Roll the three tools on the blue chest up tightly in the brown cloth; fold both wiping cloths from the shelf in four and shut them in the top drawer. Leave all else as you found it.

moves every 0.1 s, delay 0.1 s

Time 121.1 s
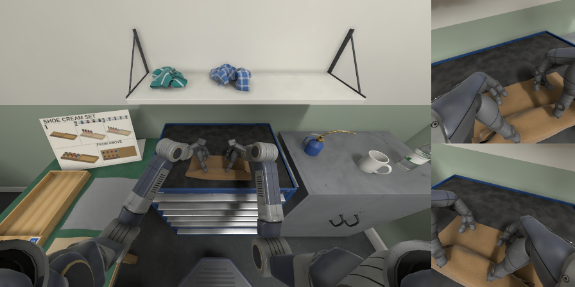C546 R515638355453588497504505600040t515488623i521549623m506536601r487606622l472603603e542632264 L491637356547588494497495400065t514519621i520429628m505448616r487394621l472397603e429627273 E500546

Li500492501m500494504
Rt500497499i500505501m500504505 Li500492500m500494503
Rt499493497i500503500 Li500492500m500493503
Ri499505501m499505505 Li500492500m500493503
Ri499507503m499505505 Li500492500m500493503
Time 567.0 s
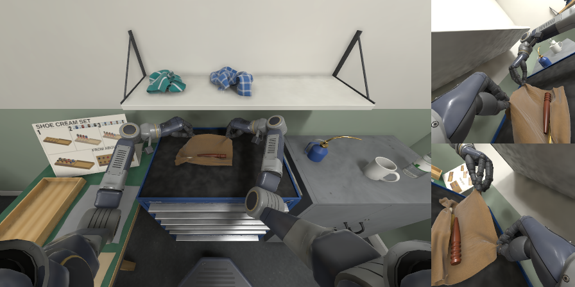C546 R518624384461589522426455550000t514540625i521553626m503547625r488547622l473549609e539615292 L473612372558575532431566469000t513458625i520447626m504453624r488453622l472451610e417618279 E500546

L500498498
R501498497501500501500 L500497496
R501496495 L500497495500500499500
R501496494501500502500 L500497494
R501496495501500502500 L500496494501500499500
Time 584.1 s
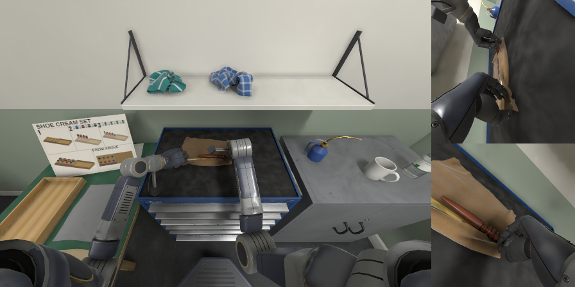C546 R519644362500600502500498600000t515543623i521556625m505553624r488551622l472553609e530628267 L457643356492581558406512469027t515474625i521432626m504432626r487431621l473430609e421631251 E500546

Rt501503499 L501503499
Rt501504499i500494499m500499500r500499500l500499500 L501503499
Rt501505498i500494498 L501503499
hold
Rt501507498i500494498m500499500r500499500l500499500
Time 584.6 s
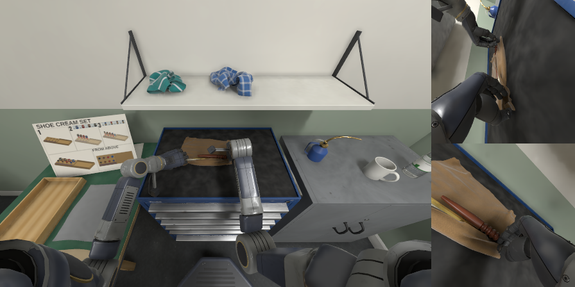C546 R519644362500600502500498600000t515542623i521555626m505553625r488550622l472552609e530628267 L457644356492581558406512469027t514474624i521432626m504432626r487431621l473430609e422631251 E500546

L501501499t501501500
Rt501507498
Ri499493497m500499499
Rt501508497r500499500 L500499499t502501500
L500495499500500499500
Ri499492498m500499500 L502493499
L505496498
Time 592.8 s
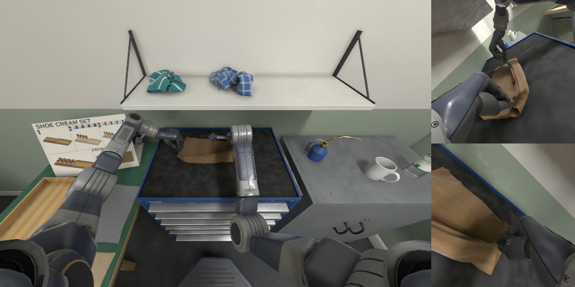C546 R520638372500600500500500600000t513546623i521554626m504551625r488547622l472549609e526622277 L456637372532594492406531483000t513458625i522452625m504452626r487453622l472451609e416595300 E500546

Lt503481493i499508497
Lt504480493
hold
Li498509496m502506496
Lt504482493
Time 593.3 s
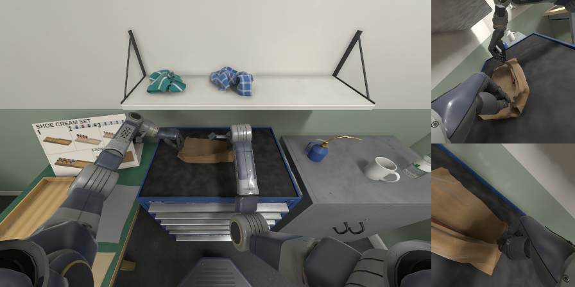C546 R520638373500600500500500600000t513546623i521554626m504551625r488547622l472549609e526621277 L456637373533594492406531484000t513455625i522451625m503452626r487453622l472451609e416595300 E500546

hold
hold
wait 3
L501499499
Lt502502500i500499500m500499499r500496500l500496500
Lt504482493i499511496m501508497r501500500l501500500
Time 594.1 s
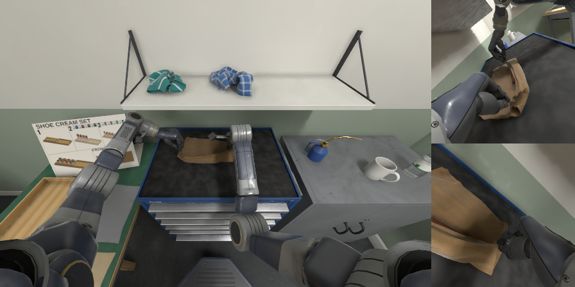C546 R520638373500600500500500600000t513546623i521554626m504551625r488547622l472549609e526621277 L456637373533594492406531484000t513456625i521449626m504450626r487453621l472451609e416594300 E500546

Lr500501500l500501500
Lt503482493r500502500l500502500
Lm500508496
hold
hold
Lt502502500i499499500m500498498r500496500l500496500
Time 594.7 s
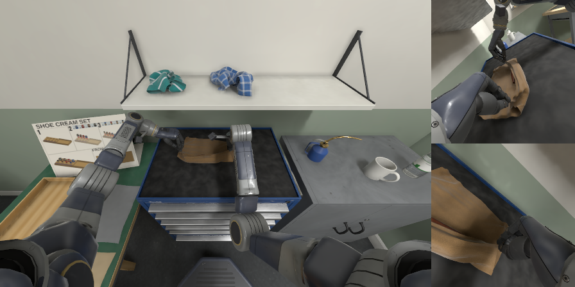C546 R520638373500600500500500600000t513546623i521554626m504551625r488547622l472549609e526621277 L456637373533594492406531484000t513455624i522451625m504451627r488453622l472451609e416594300 E500546

Lt501502500i499498501m500498499
Lt501502499m500498499
Lt502490497i499505498m500506499r500503500l500503500
Lt503484494i499510496m500508497
Lt503481493i499511495m501508497
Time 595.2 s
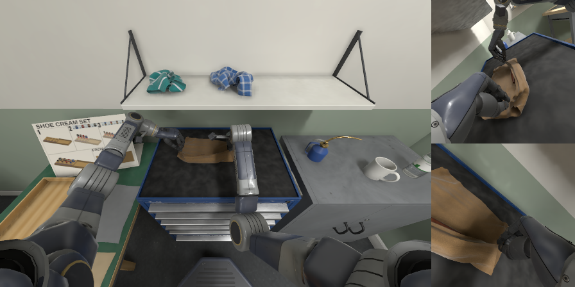C546 R520638373500600500500500600000t513546623i521554626m504551625r488547622l472549609e526621277 L456637373533594492406531484000t513456624i522450625m503451626r487452622l472450609e416594300 E500546

Lt504482494i498511496m502507497
Lt502500500i499499500m501498499r500496500l500496500
Lt502497499i499502499m500502498r500498500l500497500
Lt503489496i499509497m500506497r500501500l500501500
Lt503482493i498512495m501509497r500502500l500502500
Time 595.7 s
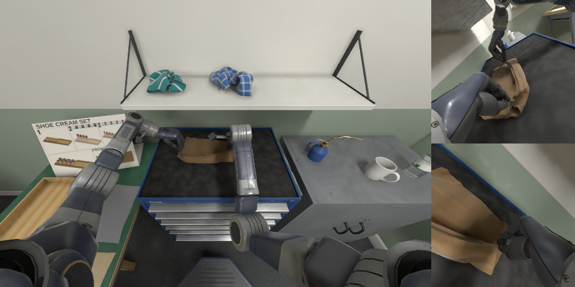C546 R520638373500600500500500600000t513546623i521554626m504551625r488547622l472549609e526621277 L456637373533594492406531484000t514455624i522449626m503450626r488451621l472449609e416594300 E500546

Lt503483494
Lt501503501i499500500m501498500r500496500l501497500
Lt501504500i500499500m500498499
Lm500498499r500497500l500497500
Lt501501499i500501499m500500499
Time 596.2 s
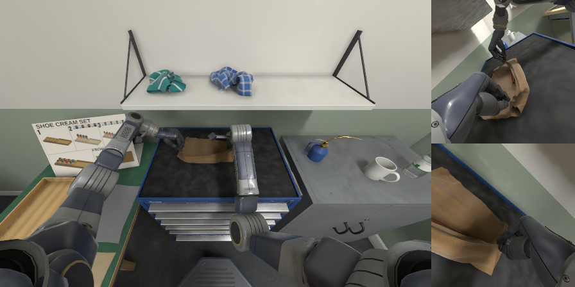C546 R520638373500600500500500600000t513546623i521554626m504551625r488547622l472549609e526621277 L456637373533594492406531484000t513456624i522448626m503449626r488449621l473448609e416594300 E500546

Lt501498499i500503499
Lt501497499m500501499
L501498498500498500500t501498500i500501500m500500499r500499500l500499500
L501494497501493501500t501506501i500494501m500494501r500493501l499493501
L501491497502490501500t501515501i500489501m499487501r500489500l499490500
L501490496503490501500t501518500i501484500m499486500r500485500l500488500
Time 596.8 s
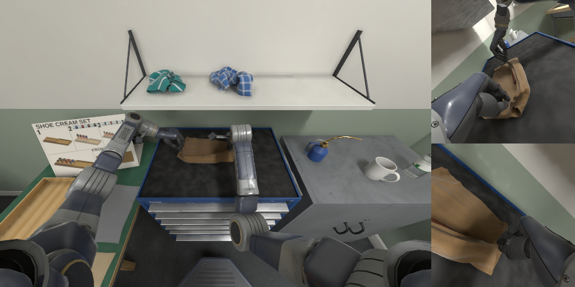C546 R520638373500600500500500600000t513546623i521554626m504551625r488547622l472549609e526621277 L456636372532595495407530478000t514458624i522446626m503446626r487445622l472443610e412598295 E500546

L502492496503489501500i500488499m501489499
L502495497502489501500t500507500l501492500
L502497497501490501500
L502498497501490501500i499500500e493507487
L502498497501489502500t501499500
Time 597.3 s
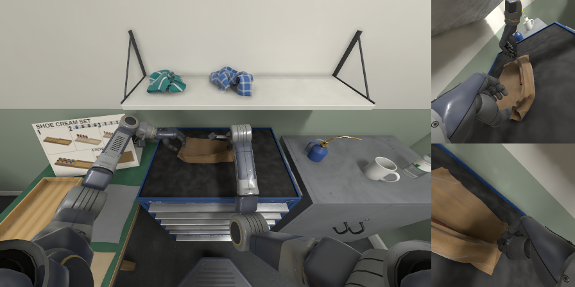C546 R520638373500600500500500600000t513546623i521554626m504551625r488547622l472549609e526621277 L456633372530595505413530460027t514475624i522432625m504433625r487433622l472431609e407605286 E500546

L502499497500489502500
L503499497500490502500
L503499497500490503500
L502499496500489503500
L502499496500489502500
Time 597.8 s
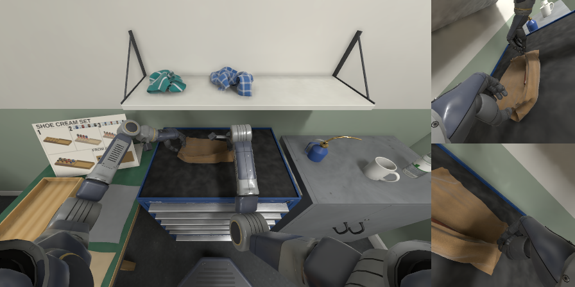C546 R520638373500600500500500600000t513546623i521554626m504551625r488547622l472549609e526621277 L457633371524596511422526443026t515474624i521432625m504433625r487432622l472430609e405609280 E500546

L502498497500490502500
L503499497500490503500
L502499497500489503500
L502499496501489502500
L502499496501490502500e498502495
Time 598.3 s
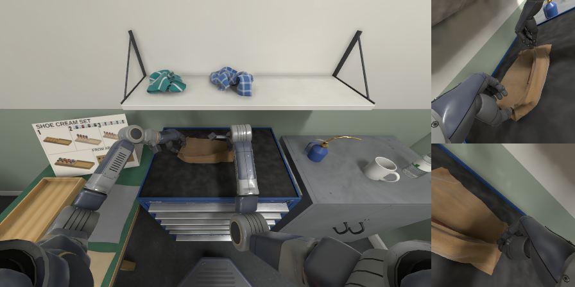C546 R520638373500600500500500600000t513546623i521554626m504551625r488547622l472549609e526621277 L457633370517597515435523428026t515474624i521432625m504433625r487432622l472430609e405612275 E500546

L502499497500490503500
L502501498498490503500
L503505498496492504500
L503510499494494505500
L503516499492495505500
